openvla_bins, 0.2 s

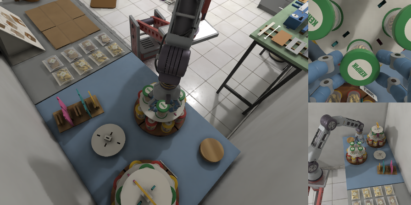R 36 12 656, -7 50 86, 100 1 7, 45, tips 19 -30 146, 18 31 146, -18 30 146, -18 -30 146. Base. Camera 1543, 7 -49 -87

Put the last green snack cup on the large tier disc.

128 128 128 128 128 128 106 128 124 128 128 131 128 128 131 128 128 125 128 128 128 128
